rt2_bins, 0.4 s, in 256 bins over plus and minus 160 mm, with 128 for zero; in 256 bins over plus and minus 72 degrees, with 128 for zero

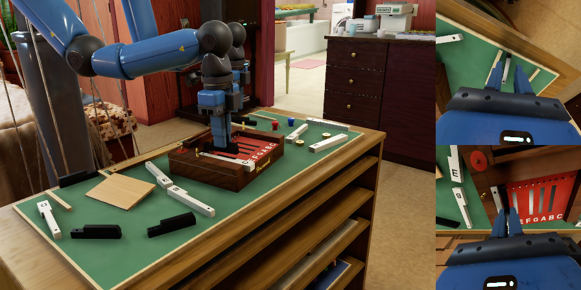R 614 -62 102, 4 0 -100, -2 100 0, 10. L 436 275 66, 0 -1 -100, -10 100 -1, 28. Base. Camera 1075 -720 423, -54 75 -38, 82 57 -5

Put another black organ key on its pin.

0 128 126 128 131 127 127 255 129 127 114 128 128 128 180 128 128 128
